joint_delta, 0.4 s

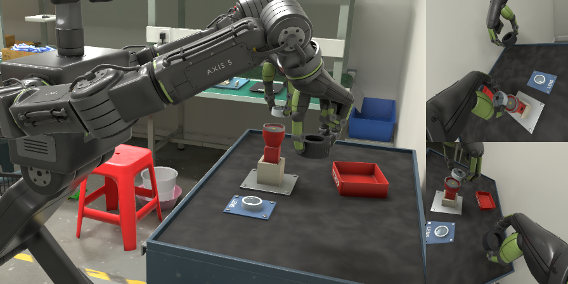R joints 104 25 -71 44 103 -87 -36, 626 -170 181, 1 -1 -100, 50 87 -1, 49, tips 15 14 125, 24 78 125, 6 79 126, -10 43 56, -22 42 51. L joints 113 28 -85 92 88 -74 39, 521 33 177, 3 -1 -100, -87 48 -3, 33, tips 15 -22 124, 24 -69 125, 7 -71 125, -10 -42 57, -22 -42 51. Torso joints 375. Base. Camera 747 -983 458, -33 88 -33, 93 36 3

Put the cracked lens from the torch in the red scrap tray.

R509502475499521508497485t501518498i500492499m499491497r500499500l501500500 L446468512310528538285485t502482496i499507498m499509497r500500500l501501500 B500500500
